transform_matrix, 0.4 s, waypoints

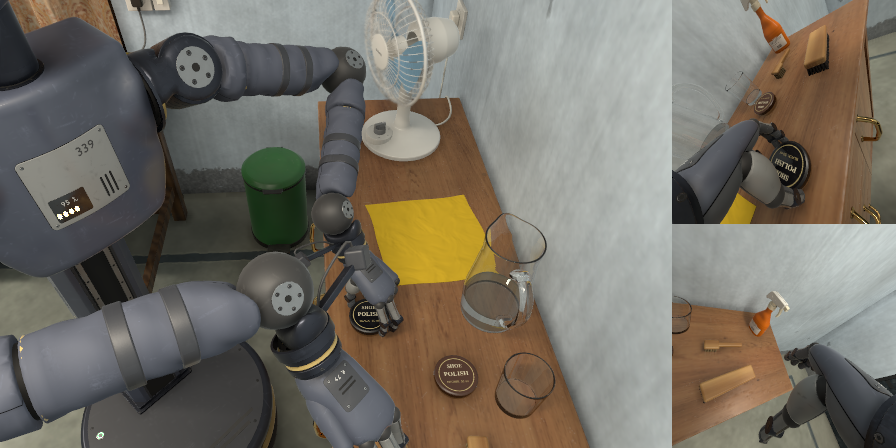R 615 34 264, 0 0 -100, 100 0 0, 96, tips 15 -12 123, 21 106 124, 4 106 125, -13 107 122, -28 104 102. L 433 286 24, 2 0 -100, -100 0 -2, 70, tips 15 -2 124, 24 -87 126, 7 -88 125, -10 -41 57, -22 -41 52. Camera 744 -152 859, -45 50 -74, 74 67 0
right matrix: 0.001 1.000 -0.001 0.615 1.000 -0.001 0.000 0.034 0.000 -0.001 -1.000 0.264; gripper: 0.096; thumb: 0.015 -0.012 0.123; index: 0.021 0.106 0.124; middle: 0.004 0.106 0.125; ring: -0.013 0.107 0.122; little: -0.028 0.104 0.102
left matrix: -0.004 -1.000 0.015 0.433 -1.000 0.004 0.002 0.286 -0.002 -0.015 -1.000 0.024; gripper: 0.070; thumb: 0.015 -0.002 0.124; index: 0.024 -0.087 0.126; middle: 0.007 -0.088 0.125; ring: -0.010 -0.041 0.057; little: -0.022 -0.041 0.052

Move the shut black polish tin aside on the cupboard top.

right matrix: 0.000 1.000 0.000 0.615 1.000 0.000 0.000 0.034 0.000 0.000 -1.000 0.264
left matrix: -0.004 -1.000 0.016 0.434 -1.000 0.004 0.002 0.285 -0.002 -0.016 -1.000 0.035; gripper: 0.055; thumb: 0.016 -0.021 0.124; index: 0.023 -0.077 0.126; middle: 0.007 -0.079 0.124; ring: -0.011 -0.042 0.056; little: -0.021 -0.041 0.052
